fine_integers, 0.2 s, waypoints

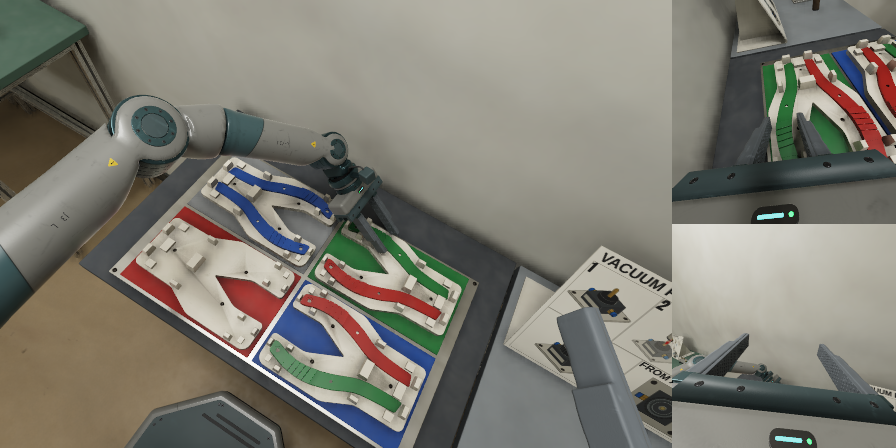R 457 -305 569, 87 50 -7, 47 -85 -24, 128. L 733 -112 19, -5 -75 -66, -100 7 0, 48. Base. Camera 290 -113 803, 46 14 -88, 49 -86 13
45731,-30530,56869,-19695,-2777,-17200,12800,73272,-11249,1902,16472,-17635,7474,4775,0,0,0

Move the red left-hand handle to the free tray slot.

45728,-30522,56885,-19692,-2795,-17215,12800,72597,-11208,4068,16570,-17565,7576,4775,41,37,3
